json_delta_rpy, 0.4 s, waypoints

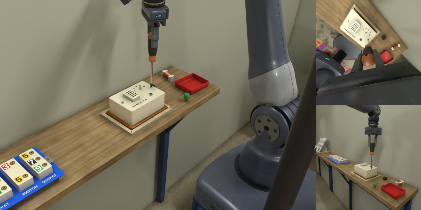R 543 5 252, -1 -2 -100, 92 -40 0, 31. Base. Camera -242 671 720, 61 -55 -57, -64 -76 4

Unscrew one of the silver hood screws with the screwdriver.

{"arm": {"position": {"x": -2.3, "y": -0.4, "z": -3.4}, "rotation": {"roll": -0.2, "pitch": 0.0, "yaw": 55.5}, "grip": 0.20}, "base": {"forward": -0.2, "left": 0.0, "turn_left": 0.0}}
